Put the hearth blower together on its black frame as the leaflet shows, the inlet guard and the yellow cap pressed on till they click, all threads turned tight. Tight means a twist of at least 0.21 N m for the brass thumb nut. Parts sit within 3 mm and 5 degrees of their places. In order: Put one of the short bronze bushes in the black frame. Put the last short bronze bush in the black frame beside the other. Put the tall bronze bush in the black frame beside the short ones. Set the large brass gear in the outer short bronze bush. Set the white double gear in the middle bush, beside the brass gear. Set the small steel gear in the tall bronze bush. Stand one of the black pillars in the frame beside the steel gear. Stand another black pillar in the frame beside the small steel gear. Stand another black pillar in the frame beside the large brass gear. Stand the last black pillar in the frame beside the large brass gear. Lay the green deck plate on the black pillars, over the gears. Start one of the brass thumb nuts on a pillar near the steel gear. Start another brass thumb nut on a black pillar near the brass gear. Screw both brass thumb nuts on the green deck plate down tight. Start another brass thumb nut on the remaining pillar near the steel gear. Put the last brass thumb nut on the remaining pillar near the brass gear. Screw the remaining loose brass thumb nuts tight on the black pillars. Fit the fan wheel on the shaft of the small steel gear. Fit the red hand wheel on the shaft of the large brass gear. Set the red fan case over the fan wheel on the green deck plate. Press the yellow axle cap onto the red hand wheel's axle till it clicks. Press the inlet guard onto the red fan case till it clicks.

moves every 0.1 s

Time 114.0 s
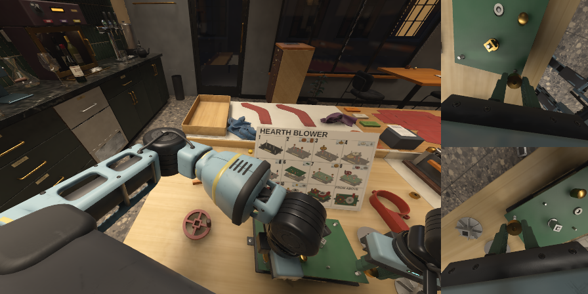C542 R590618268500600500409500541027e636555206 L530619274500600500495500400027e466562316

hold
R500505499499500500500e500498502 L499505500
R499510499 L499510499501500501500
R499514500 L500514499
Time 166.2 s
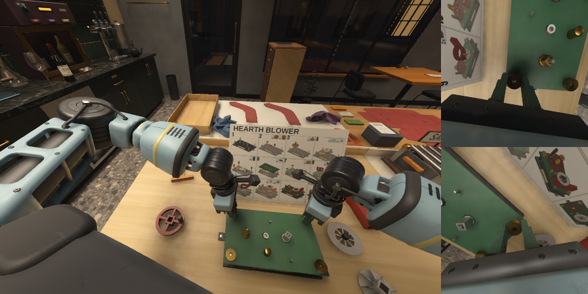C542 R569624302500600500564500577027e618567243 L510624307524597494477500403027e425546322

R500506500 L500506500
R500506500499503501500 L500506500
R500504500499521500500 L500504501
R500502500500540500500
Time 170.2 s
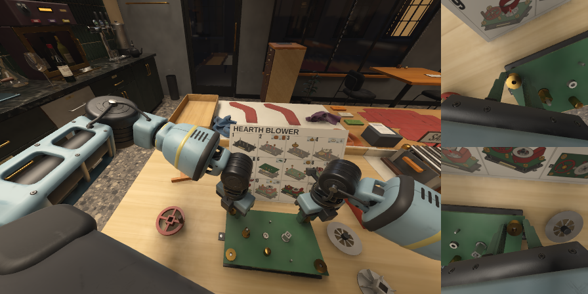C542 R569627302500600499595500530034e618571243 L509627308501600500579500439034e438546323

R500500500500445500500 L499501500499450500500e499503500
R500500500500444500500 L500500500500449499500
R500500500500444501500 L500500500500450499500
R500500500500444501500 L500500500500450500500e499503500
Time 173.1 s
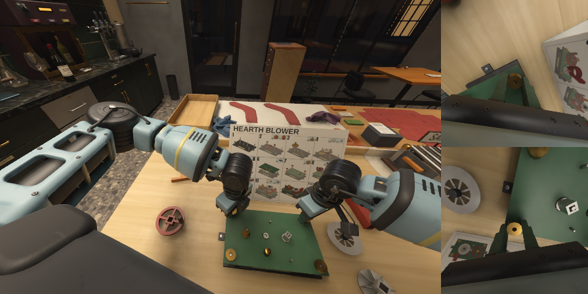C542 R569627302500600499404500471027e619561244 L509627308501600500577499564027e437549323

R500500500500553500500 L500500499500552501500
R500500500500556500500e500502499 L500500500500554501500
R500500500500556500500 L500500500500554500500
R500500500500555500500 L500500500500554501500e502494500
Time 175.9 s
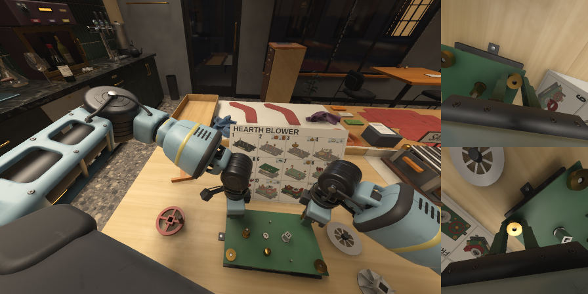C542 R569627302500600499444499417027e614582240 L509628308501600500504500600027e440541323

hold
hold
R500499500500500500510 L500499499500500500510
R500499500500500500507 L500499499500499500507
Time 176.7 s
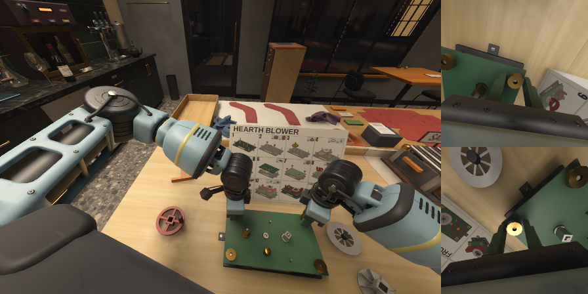C542 R569627302500600499445499417034e614581240 L509628308501600500503500600034e440541323

R500500500500457500500 L500500500500457500500
R500499500500447500500 L500500500500447500500
R500499500500445500500 L500500500500445500500e499501500
R500500500500444500500 L500500500500444500500
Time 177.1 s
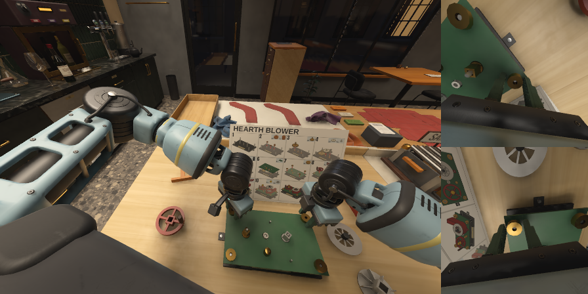C542 R569627302500600499513499401034e616578241 L509628308500600500437501577034e440541323

R500500500500444500500 L500500500500445500500
R500501500500445500500 L499500500500445500500e500501500
R500499500500445500500 L500499500500444499500
R500499500500445501500 L500500500500445499500
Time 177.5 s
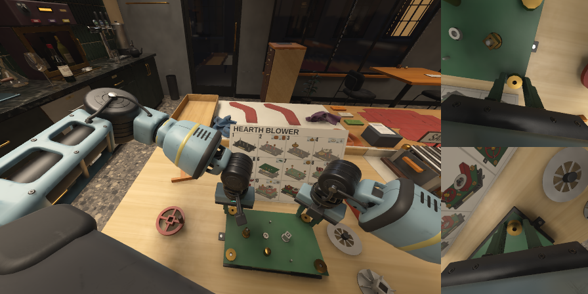C542 R569627302500600499581500442034e617574242 L509628308501600500400501506034e440542323

R500500500500445501500 L500501500500445500500e501502500
R500500500500445500500 L500500500500445500500
R500500500500444500500 L500499500500444500500
R500500500500445500500 L500500500500444500500e500502500
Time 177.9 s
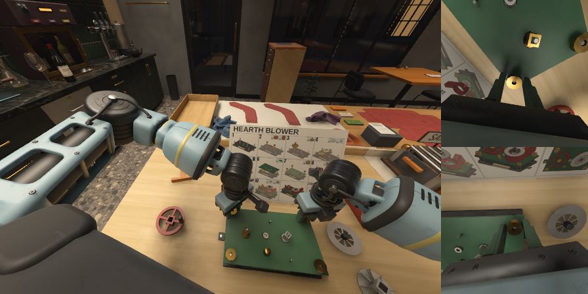C542 R569627302500600499598501520034e617571243 L509628308500600500428500431034e439544323

R500500500500445500500 L500500500500445500500
R500499500501444501500 L500500500500445499500
R500500500500445501500 L500500500500445499500e499503500
R500500500500445500500 L500500500500445500500
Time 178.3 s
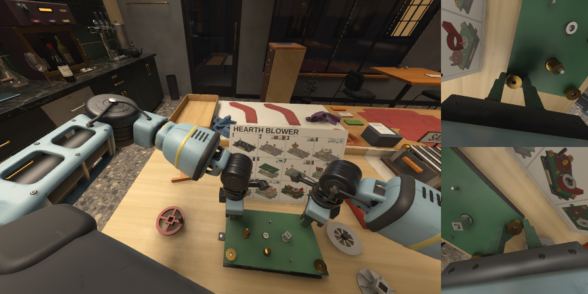C542 R569627302499600499560501580034e618569243 L509628308501600500491500400034e439545323

R500500501500445500500e502491503 L500500500499445500500e499502500
R500500500500445500500 L500500500499444499500
R500500500500445500500 L500500500500444499500
R500499500500444500500 L500500500500444500500e499502500
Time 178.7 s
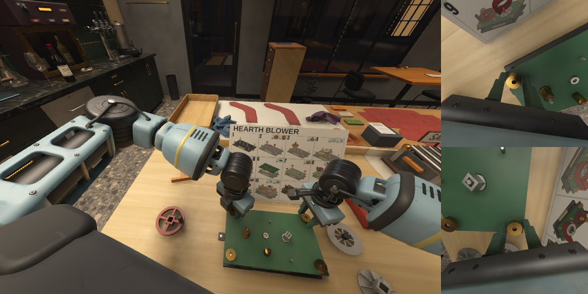C542 R569627302500600499483501598034e619565244 L509627308501600500567499426034e438546323

R500500500500445500500 L499500500500445500500
R500500500500444501500 L500500500500445500500
R500500500500444501500 L500501500500445500500e499504500
R500499501500445500500 L500500501500445499500
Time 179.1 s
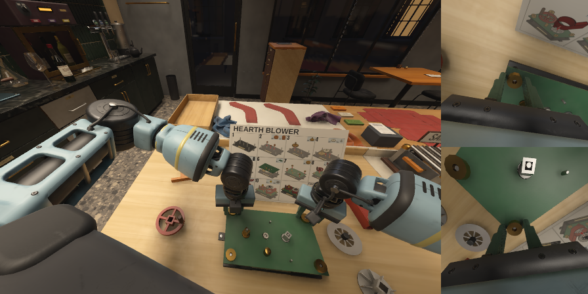C542 R569627302499600499411500545034e619563244 L509628308500600500600500509034e438548323

R500500500500445500500 L500499500500445499500
R500501499500445500500 L500500499500445500500e499504500
R500500500500449500500 L500500500500448500500
R500500500500467500500 L500500500500467500500
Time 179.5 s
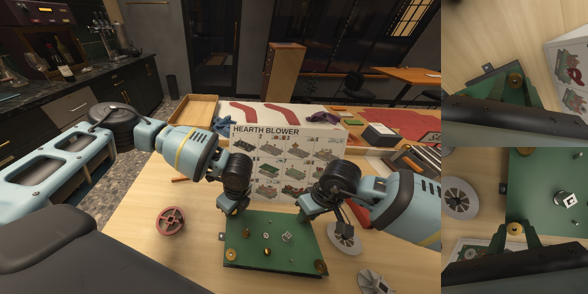C542 R569627302500600499405499467034e619561245 L509628308500600500563500578034e437550323

R500500500500488500500
L500500500500498500500
R500500500500500500483 L500500500500500500483
hold
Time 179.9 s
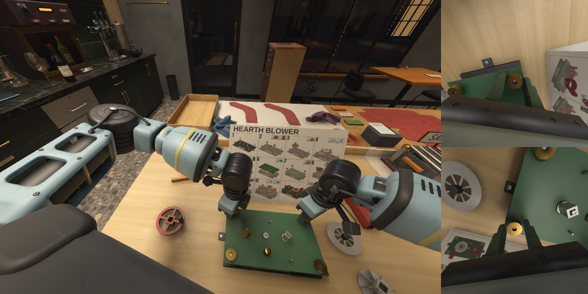C542 R569627302500600499410499457034e619561245 L509628308500600500554500584029e437551323

hold
hold
hold
hold
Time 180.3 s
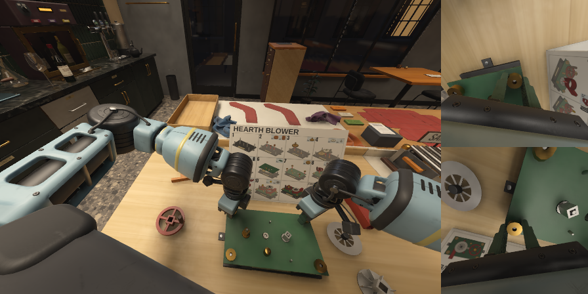C542 R569627302500600499410499457028e619561245 L509628308500600500554500584027e437551323

hold
hold
R500499500500504500500 L500500499500504500500
R500500500500523500500 L500500499500523500500e502495500
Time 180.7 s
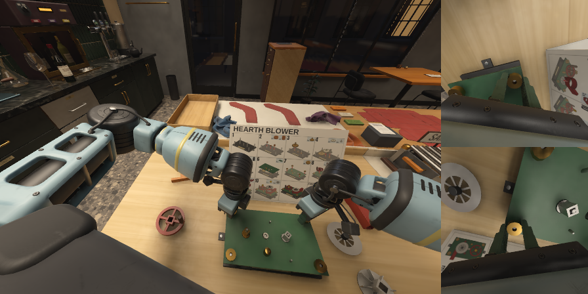C542 R569627302500600499407499463027e619561245 L509628308501600500559500580027e437551323

R500500500500544500500 L500500499500543500500
R500499500500553500500e500502500 L500500499500553500500
R500499500500555500500 L500500499500555500500e502495500
R500499500500556500500 L500500499500556501500
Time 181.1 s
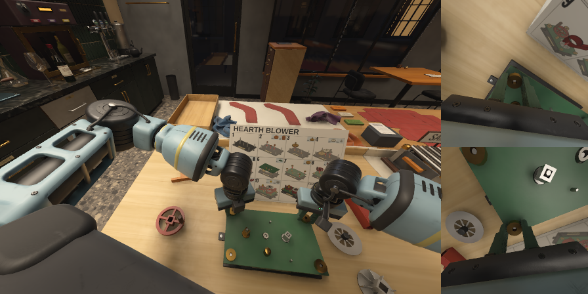C542 R569627302499600499408500539027e619562244 L509628308501600500599499516027e437548323

R500499500500555500500 L500500499500556501500
R500499500500555500500 L500500499500556500500e502495500
R500499500500556500500 L500500499500555501500
R500499500500556500500 L500500499500556501500
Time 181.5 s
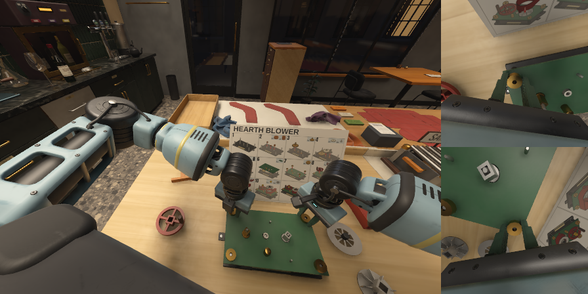C542 R569627302499600500466500594027e619565243 L509628308501600500579499438027e438547323

R500499500499555500500 L500500499500556500500e502495500
R500499500499555500500 L500500499500556500500
R500499500500556500500e499503500 L500500499500555501500
R500499500499556500500 L500500499501555501500
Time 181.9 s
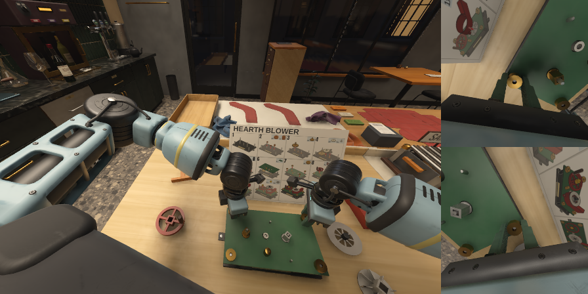C542 R569627302499600500546501589027e618567243 L509628308501600500509500400027e438545323

R500499500499555500500 L501500499501555500500e503495500
R500499500500556500500 L501500499500556500500
R500499500500556500500 L501500499500556500500
R500499500499555500500 L501500499500556500500e501496500
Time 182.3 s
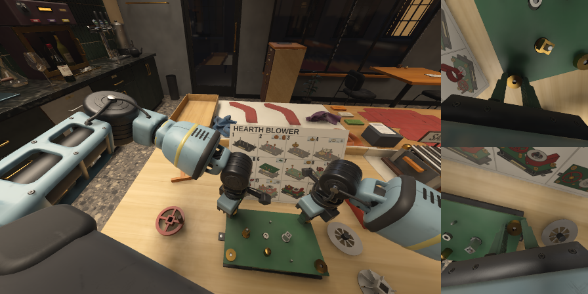C542 R569627302499600499596501527027e618570242 L509627308501600500433500426027e439544323

R500499500500555500500 L500500499501555500500
R500499500500556500500 L500500499501555500500
R500499500500556500500e498504499 L500499499500556500500e502497499
R500499500500555500500 L500499499500556500500
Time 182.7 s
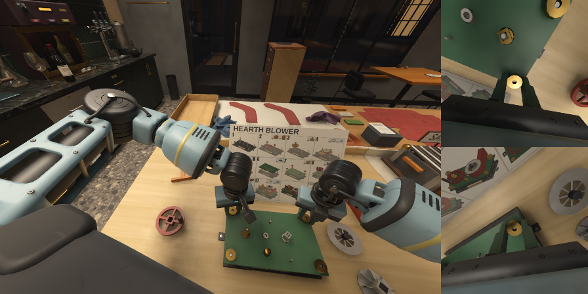C542 R569627302499600500585500447027e617573242 L509628308501600500400501499027e439543323

R500499500499555500500 L500499499500556501500
R500499500499555500500 L500499499500555501500e503496500
R500499500500555500500 L500499499500555500500
R500499500500556500500 L500499499500556500500e503496499
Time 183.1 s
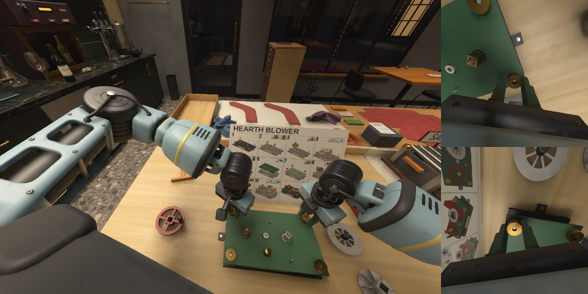C542 R569627302499600499520500402027e616577241 L509627308501600500431501573027e440541323

R500499500500556500500 L500499499501556501500
R500499500500555500500 L500499499501555500500
R500499500499552500500 L500499499500551500500e501498500
R500499500499533500500 L500499499500533500500
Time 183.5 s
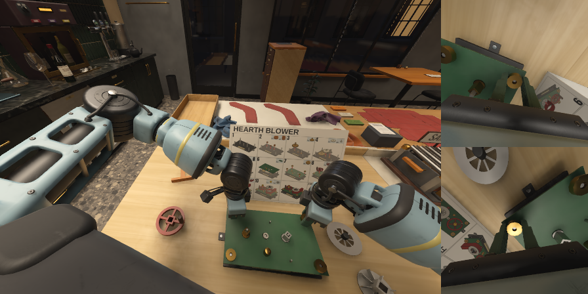C542 R569627302499600500446499416027e614581240 L509628308501600500500500600027e440541323

R500499500500512500500 L500499499500513500500
hold
hold
R500499500500500500510 L500499499500499500510
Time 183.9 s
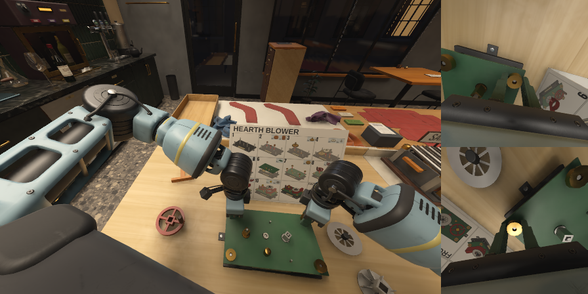C542 R569627302499600500443499418027e614582240 L509628308501600500506500600027e440540323

R500499500500500500507 L500499499500499500507
hold
hold
R500500499499496500500 L500500501500496500500
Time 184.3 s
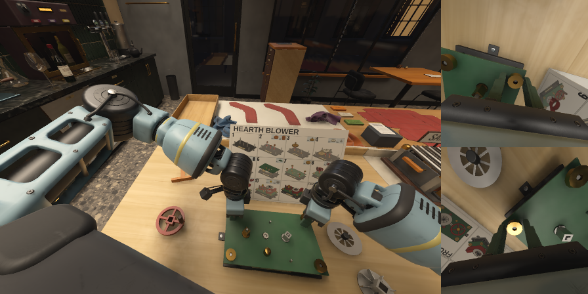C542 R569627302499600500443499418034e614582240 L509628307501600500505500600034e440540323

R500500499500477500500 L500500501500477500500
R500500500500457500500 L500500500500457500500
R500500500500447500500e505487503 L500500500500447500500e500501500
R500500500500445500500 L500500500500445500500
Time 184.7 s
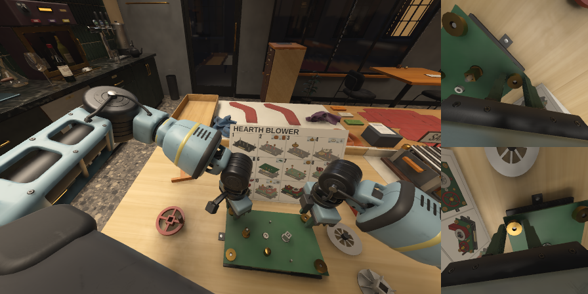C542 R569627302500600499503499400034e615578241 L509627308501600500445500583034e440541323

R500500500500444500500 L500500500500444500500
R500500500500445500500 L500500500500445500500e500501500
R500499501500445500500 L500500500500444500500
R500500500500445501500 L501500500500445499500
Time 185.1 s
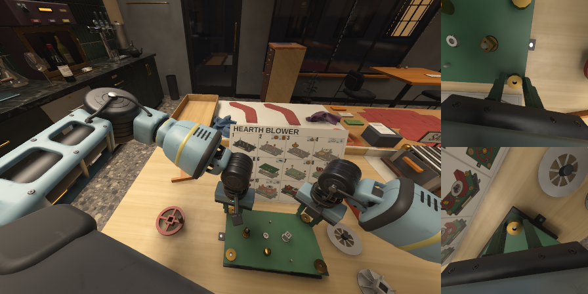C542 R569627302500600499575499434034e617574242 L509628308500600500401500516034e440542323

R500500500500444501500 L500500500500444499500e499502500
R500500500500444500500 L500500500500444500500
R500500500501445500500 L500500500500445500500
R500500500501445501500 L500500500500445500500e500502500
